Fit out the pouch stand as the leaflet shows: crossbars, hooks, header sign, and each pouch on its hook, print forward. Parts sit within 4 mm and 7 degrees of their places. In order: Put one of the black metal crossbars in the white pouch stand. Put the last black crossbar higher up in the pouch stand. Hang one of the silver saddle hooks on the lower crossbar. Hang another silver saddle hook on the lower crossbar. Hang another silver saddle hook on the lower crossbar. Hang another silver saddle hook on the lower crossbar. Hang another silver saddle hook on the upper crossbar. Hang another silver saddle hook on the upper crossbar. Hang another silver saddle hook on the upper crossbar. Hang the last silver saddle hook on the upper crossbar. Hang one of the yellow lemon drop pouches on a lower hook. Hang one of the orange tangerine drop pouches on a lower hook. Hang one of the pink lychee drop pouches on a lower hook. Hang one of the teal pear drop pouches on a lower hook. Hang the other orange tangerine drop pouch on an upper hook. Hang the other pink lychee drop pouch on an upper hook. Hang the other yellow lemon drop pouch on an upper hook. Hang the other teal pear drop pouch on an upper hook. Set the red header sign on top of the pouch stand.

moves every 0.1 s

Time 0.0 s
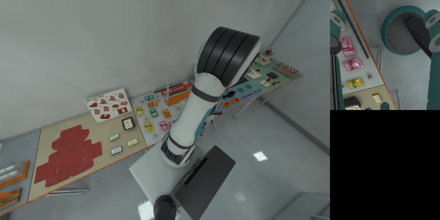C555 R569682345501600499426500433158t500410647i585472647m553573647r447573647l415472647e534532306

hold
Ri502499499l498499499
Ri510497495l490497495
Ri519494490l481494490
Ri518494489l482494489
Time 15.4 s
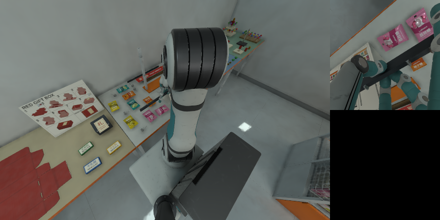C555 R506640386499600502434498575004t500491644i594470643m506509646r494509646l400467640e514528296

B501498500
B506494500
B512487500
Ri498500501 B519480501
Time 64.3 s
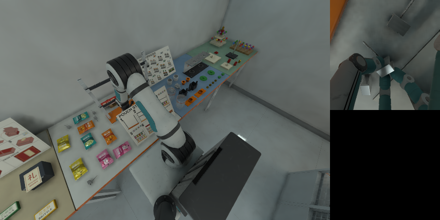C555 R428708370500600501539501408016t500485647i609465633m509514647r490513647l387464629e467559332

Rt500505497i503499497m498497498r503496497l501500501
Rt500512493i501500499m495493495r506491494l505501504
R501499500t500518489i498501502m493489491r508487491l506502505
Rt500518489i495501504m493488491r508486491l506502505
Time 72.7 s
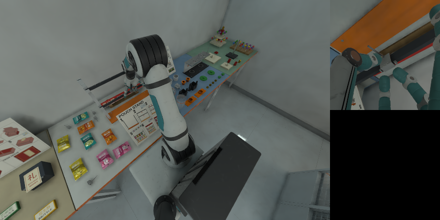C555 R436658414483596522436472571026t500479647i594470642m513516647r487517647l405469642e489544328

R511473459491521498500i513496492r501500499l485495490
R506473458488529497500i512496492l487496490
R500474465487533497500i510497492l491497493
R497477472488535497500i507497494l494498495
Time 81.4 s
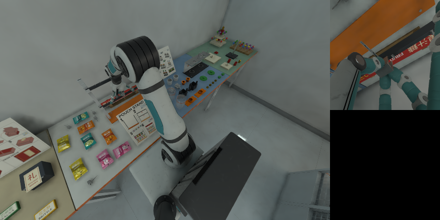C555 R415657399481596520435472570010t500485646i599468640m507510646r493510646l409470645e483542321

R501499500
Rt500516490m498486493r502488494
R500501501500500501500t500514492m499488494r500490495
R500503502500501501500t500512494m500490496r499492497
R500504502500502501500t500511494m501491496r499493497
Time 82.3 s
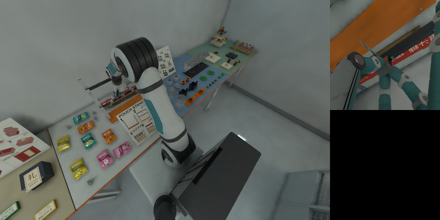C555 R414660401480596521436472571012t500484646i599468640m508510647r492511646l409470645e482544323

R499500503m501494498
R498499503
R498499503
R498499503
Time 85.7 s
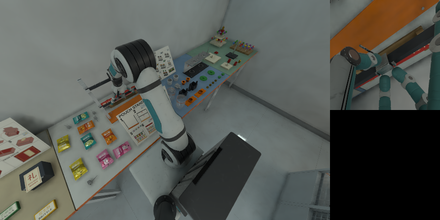C555 R414663401480596521436471571025t500478646i599468640m512515648r488516647l409470645e481545324

R522479486496496498500t500502501i507498495m501502500r500501500l488496492
R534478483490488495500m501501499l487496492
R542480482485478491500i505498496m500501499l487496491
R537482488485470491500i504498496l489497491
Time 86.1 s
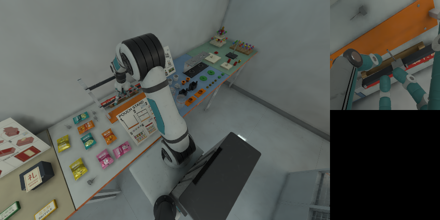C555 R426655394485599505423485562025t500479647i606466636m512516647r488517647l396466636e488540321

R528484493488466492500i504499496l492498493
R522487496491463494500
R518490497493462495500
R516494497495462496500
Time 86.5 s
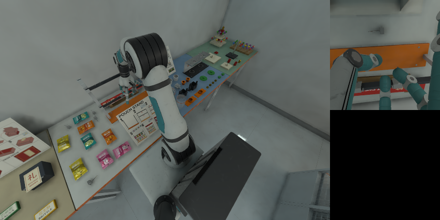C555 R436650392495599488402498522025t500480647i605466636m512517647r488517647l388464630e489541324

R513497497497462496500
R512498498497462496500
R511500499497462497500i505498496
R511502499497462497500
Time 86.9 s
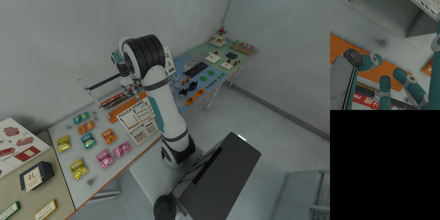C555 R441648391509598484406503466025t500480647i605466636m512517647r488517647l388464630e487543325

R510503499497463496500
R510504499496463496500i504499497
R509506499495463496500i504499496
R509508500494463496500
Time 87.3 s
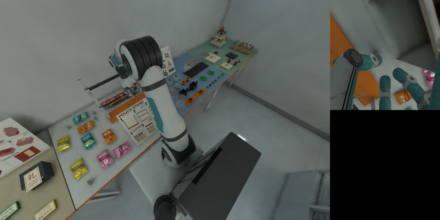C555 R446651391524596488445503417025t500480647i610464632m512517647r488517647l388464630e485544325

R509512501493463495500
R509524501494466495500
R507536501496473497500
R501549500501491503500
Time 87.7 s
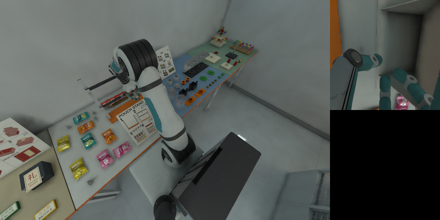C555 R450661391535593494491497400025t500480647i612464629m512517647r488517647l388464630e481547328

R493558497506509510500
R486560495508523515500
R481556495509531517500
R479548497508534516500
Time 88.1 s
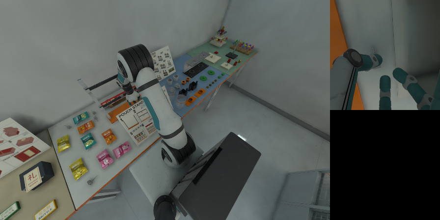C555 R444686390517599497465503406025t500480647i613464629m512517647r488517647l388464630e478553334

R479538499506535514500
R483525501504530511500
R488513502502522507500
R495505501501512504500
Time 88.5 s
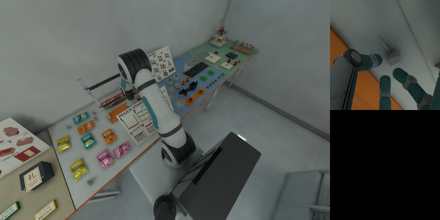C555 R436698390502600499432501427025t500480647i613464629m512517647r488517647l388464630e475558337

hold
hold
R500498500500500500500
hold
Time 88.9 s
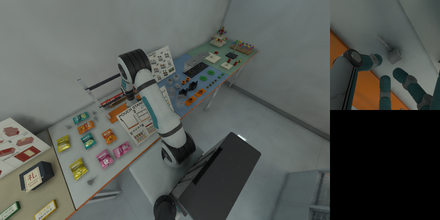C555 R435699390500600499427499432025t500480647i613464629m512517647r488517647l388464630e475558338

hold
R501503495
R501507490
R501511487
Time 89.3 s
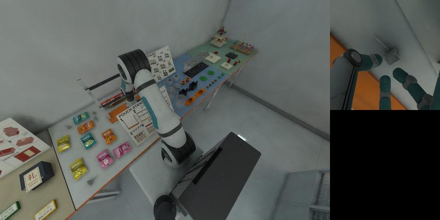C555 R435700389500600499427499432025t500480647i613464629m512517647r488517647l388464630e474559337

R501514488501500500500
R501515493
R502513498
R501509500
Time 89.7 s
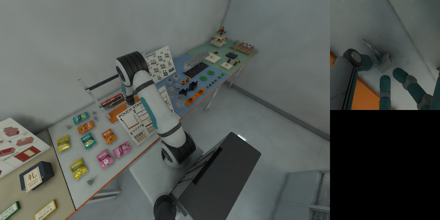C555 R435706385500600500427500432025t500480647i613464629m512517647r488517647l388464630e472561338

R501506500t500502500m499498500r501497500
Rt500505500m497496500r503495500
Rt500505500m497496500r504495499
R501499500t500505500m497495500r504495499
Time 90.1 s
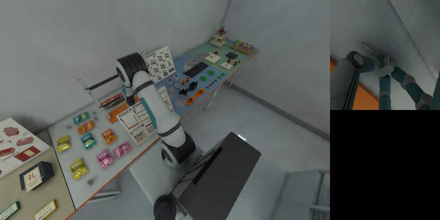C555 R435708385500600500427500432019t500483647i613464629m511515647r490514647l388464630e472562339

Rt500505500m497495500r504495500
Rt500501499m499499499r501499499
Rt500507496i498500502m496495496r504494496l502500502
Rt500514491i495501504m493490492r506489492l505501504
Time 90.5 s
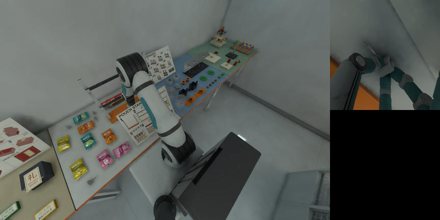C555 R435708385500600500427500432014t500485647i612464629m508512647r492512647l388464630e472562339

R501498500t500518489i494502505m492487491r508487490l506502505
R501494500i494502505m493488492r508487491l506502505
R501487499i494502505l506502505
R504476496499497500500i494502505r507487492l506502505
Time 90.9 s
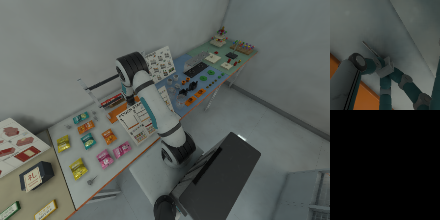C555 R435707385500600500427500432011t500486646i606465635m507511646r493511646l394465635e473561338

R507467492499492500500i494502504l506502504
R509468488499481498500i494502504l506502504
R509474484499469496500i494502504m494488493l506502504
R504478485499463494500i493502504l507502504
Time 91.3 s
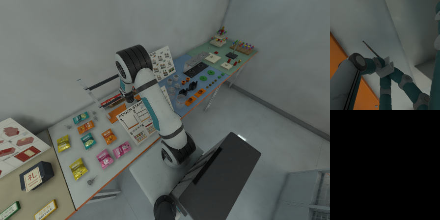C555 R438694381503600499448501414011t500486646i598468641m507511646r493511646l402468641e477552331

R499477487498462493500
R493469490497463492500i496501502r506487492
R487458491496466491500i496501502l503501501
R482447492497474492500
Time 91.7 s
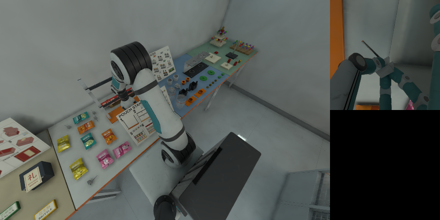C555 R436683376512599500495501400011t500486646i593470644m507511646r493511646l407470644e477547323

R480441493498485494500i497501501l503501501
R479442495501504497500
R480449497504522500500
R483462499505533502500
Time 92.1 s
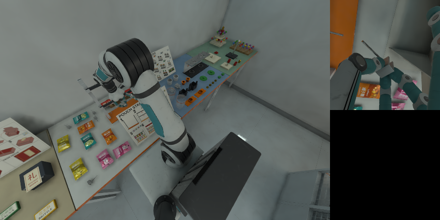C555 R426656374519598502499502400011t500486646i589471645m507511646r493511646l411471645e480541316

R486472500505537503500
R489481500505538504500m495488493r505486492
R490485500504538504500
R491488500503538504500
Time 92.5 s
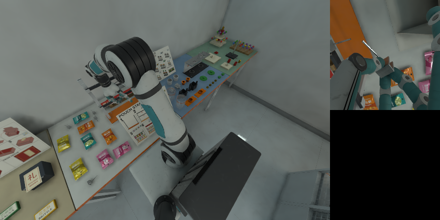C555 R420647374514599499446507416011t500486646i589471645m507511646r493511646l411471645e481540314

R492491501503538505500
R493494501503538505500
R494496500503538505500
R493498499502538506500
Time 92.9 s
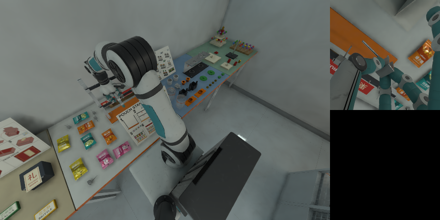C555 R416645374507600498409505459011t500486646i589471645m507511646r493511646l411471645e482540314

R493501498502538506500
R493504499503537506500
R492507499504537507500m496487493
R490510499505537509500
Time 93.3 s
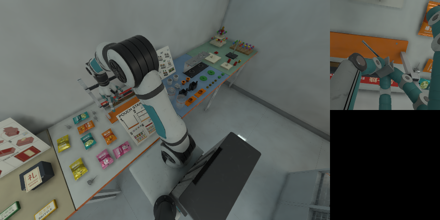C555 R413646373498600500400498507011t500486646i589471645m507511646r493511646l411471645e483539312

R488513500506537510500
R484517502506536511500
R480520505506534513500
R478517512505525511500
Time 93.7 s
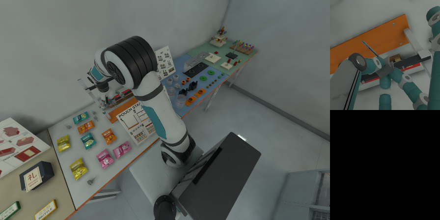C555 R404654375485598515424479561011t500486646i589471645m508511646r493511646l411471645e481539311

R477510517504515508500m496488493r504485491
R482504516502507504500
R490500511
R497498506
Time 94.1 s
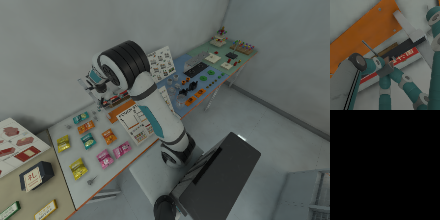C555 R396657381481596521435472570011t500486646i589471645m508511646r493510646l411471645e476543315

R501499502500500501500
hold
hold
Rt500516490m498489495r503487493
R500501501501498500500t500514492m500491496r502488494
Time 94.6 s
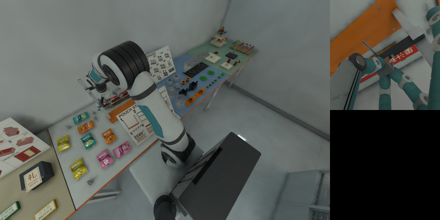C555 R396657382481596521435472570011t500486646i589471645m508511646r493510646l411471645e476543315

R500503502501497500500t500512493m501492497r501490495
R500503503500496500500t500511494m501493498r500491496
R500503503500497500500t500510495m502494499r499492497
R500503502m502495498
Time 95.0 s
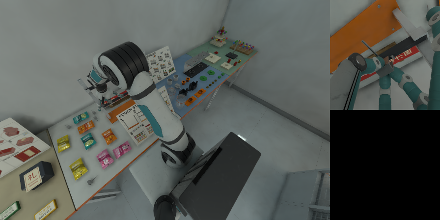C555 R395659383480596520432472567012t500485647i589471645m508511646r492511646l411471645e475544316

R500503501t500509495m502495498r499493497
R499502502
R499501503
R499499503
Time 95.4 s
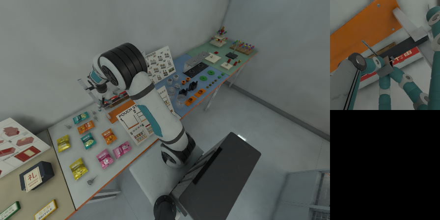C555 R394660384480596520431472567012t500485647i589471645m509511646r492511646l411471645e474545317

R498499503m502495499r499494498
R498499504
R498500503
R499502502t500508496m500494498r501493497
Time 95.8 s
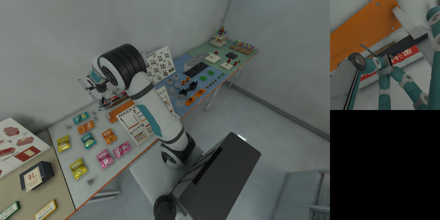C555 R393660385480596520431472567014t500485646i589471645m510512647r491511647l411471645e473546318

R500504502m500494497
R501505501
R501505501
R501505501
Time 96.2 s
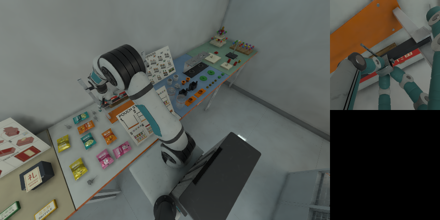C555 R393663385481596520431472567014t500485646i589471645m510512647r491511647l411471645e472547319

R501505501
R501505501
R501504501
Rm499494497r502494496
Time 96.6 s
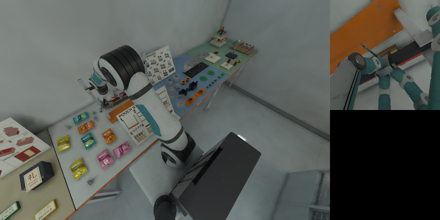C555 R394665385480596520431472567014t500485646i589471645m510512647r491511647l411471645e472547319

hold
hold
R501499500500500500500
hold
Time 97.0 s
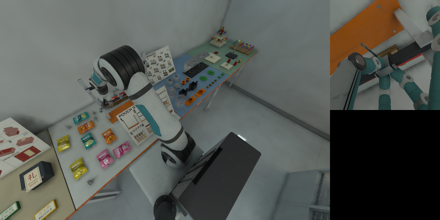C555 R394665384481596520431472567014t500485646i589471645m509512647r491511647l411471645e472547319

hold
hold
Rt500504498m499496498r502496498
Rt500501500m500499500r500499500
Rt500499500m501500500r499500500
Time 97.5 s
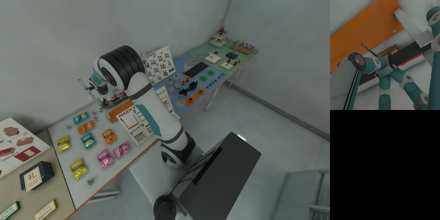C555 R394665384481596520431472567015t500484647i589471645m509513647r491512647l411471645e472547319

Rm501501500r499501500
Rt500499499
Rm501501500r499501500
Rt500496500m503503500r498503500
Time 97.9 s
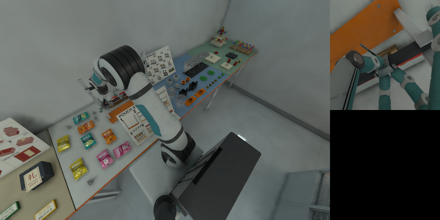C555 R394665384480596520431472567018t500483646i589471645m510514647r490513647l411471645e472547319

hold
Rt500496501m502502500
hold
R502498499
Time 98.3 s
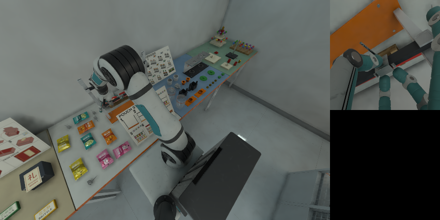C555 R394665384480596520431472567024t500480646i589471645m512516647r488515647l411471645e472547319

R503494498
R506488495499502501500
R511481488497506502500t500500499i503499499l497499499
R516482476493511502500t500501500i512496494l488496494
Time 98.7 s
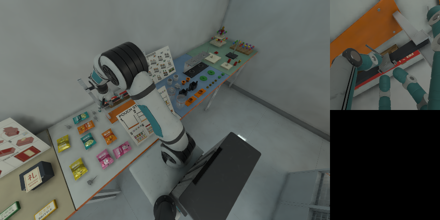C555 R396661382480596519434472570025t500479646i590471645m513516647r488516647l410470645e475544316

R517491459489513500500i513496492l487496492
R513503447487508497500i513496491r500501500l485495489
R504512441490495494500i512496491l488496491
R496517440493483492500i509497493
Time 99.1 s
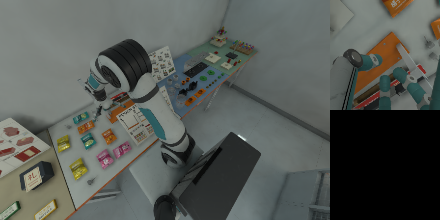C555 R400662357486599504437488576025t500480647i608465633m513516647r488516647l391464632e478540310

R492520440495476491500i506498495l495499496
R490520440496472491500m499500500
R488521441497471493500i502499498l498500498
R488521441498470494500
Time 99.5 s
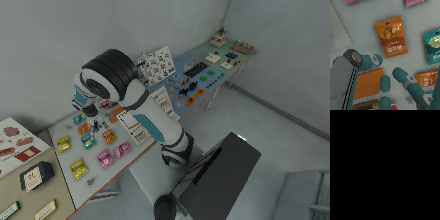C555 R396670335497600497413499550025t500480647i612463630m512517647r488517647l388464630e470543304

R489521441498469495500i501500499
R489521441498469497500
R488521441499470498500
R488521441499470499500
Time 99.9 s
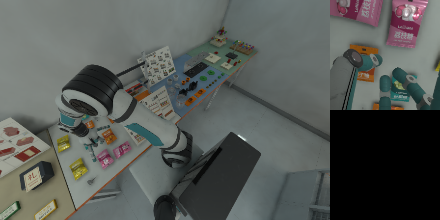C555 R391680309505600496400505506024t500480647i612463629m512516647r488517647l387464629e461547296

R488521441499470500500
R489521441499470501500
R489521441499471502500
R490520441500471503500
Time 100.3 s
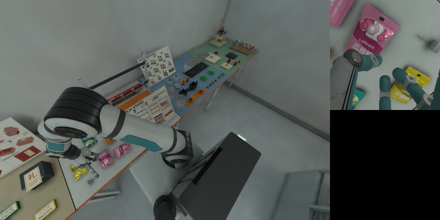C555 R385691281506600499410505457024t500480647i613463629m512516647r488517647l387464629e453553285

R490520441500471504500
R491518445499473504500
R493515456499479504500
R496509471500486504500
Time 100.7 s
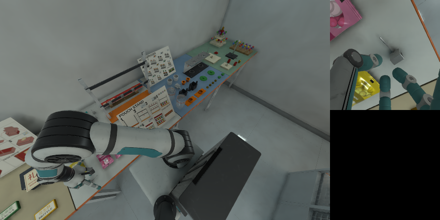C555 R380698260501600500431501428024t500480647i613463629m512516647r488517647l387464629e448560273

R499504487
R500500497499498501500
hold
hold
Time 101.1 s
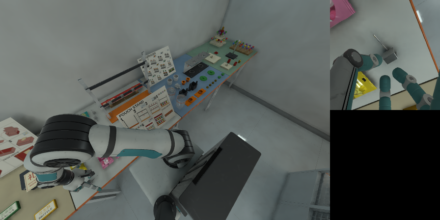C555 R380699258500600500433500425024t500480647i613463629m512516647r488517647l387464629e448560271

R501502498
R502506495
R502510494
R502513495
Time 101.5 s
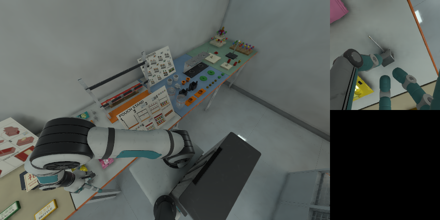C555 R380702256500600500433500426024t500480647i613463629m512516647r488517647l387464629e447562270

R502514497500501500500
R501513498
R501510500500500500500
R501505500t500502500m499498500r501498500
